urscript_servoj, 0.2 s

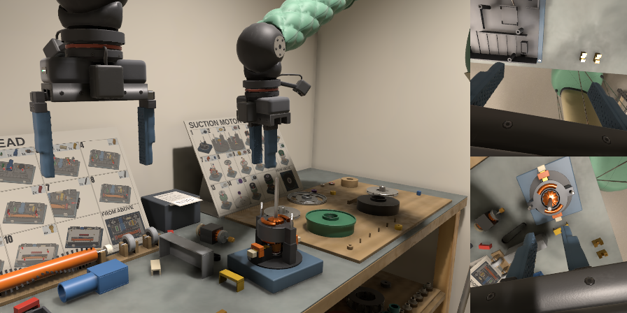R joints 93 17 -119 119 79 -67 -161, 540 62 1055, 0 -7 -100, -99 11 -1, 33. L joints 50 85 -72 139 70 -78 55, 456 408 1106, 0 0 -100, 0 -100 0, 110. Torso joints 931. Base. Camera -29 580 1204, 77 -61 -18, -62 -79 1
servoj([1.6317, 0.3017, -2.0814, 2.0714, 1.3775, -1.1740, -2.8030]) # right
rq_move(179) # right
servoj([0.8705, 1.4864, -1.2620, 2.4176, 1.2300, -1.3586, 0.9596]) # left
rq_move(0) # left
set_torso([0.931])
set_base([0.000, 0.000, 0.0000])

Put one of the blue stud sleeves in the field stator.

servoj([1.6122, 0.3816, -2.0932, 2.0670, 1.3591, -1.1578, -2.6521]) # right
rq_move(186) # right
servoj([0.8632, 1.4823, -1.2685, 2.4120, 1.2183, -1.3509, 0.9604]) # left
set_torso([0.937])
set_base([0.000, 0.000, 0.0003])
